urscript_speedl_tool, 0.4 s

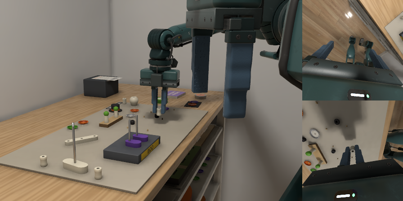R 26 257 951, -1 100 0, 96 1 -28, 15. L 74 80 368, 0 100 0, -14 0 99, 110. Base. Camera 1165, 0 24 97, 100 0 0

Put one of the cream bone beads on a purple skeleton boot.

speedl(in_tool([-0.252, -0.009, -0.115, 0.00, 0.00, 0.00]), a=5) # right
rq_move(234) # right
speedl(in_tool([0.000, 0.000, 0.000, 0.00, 0.00, 0.00]), a=5) # left
rq_move(0) # left
set_base([0.000, 0.000, 0.000])
